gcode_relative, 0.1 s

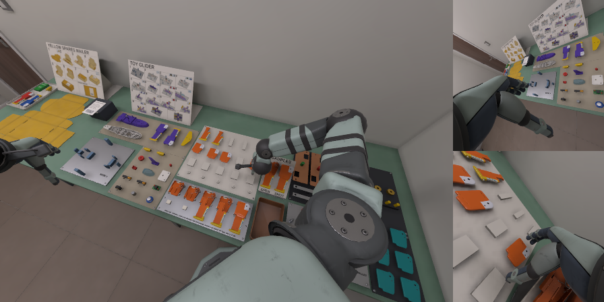R 401 -369 53, 5 0 -100, 71 -70 3, 73, tips 13 -4 104, 20 82 106, 6 82 105, -8 34 55. L 520 212 389, 0 0 -100, -100 0 0, 81, tips 13 10 103, 18 -89 104, 3 -89 105, -11 -90 102. Base. Head -31 54. Camera 116 -39 748, 50 -30 -81, -52 -85 0

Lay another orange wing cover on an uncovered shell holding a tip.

T1 G91 G1 X3.4 Y-3.9 Z-3.8 A-0.2 B0.1 C-2.3 S73.1
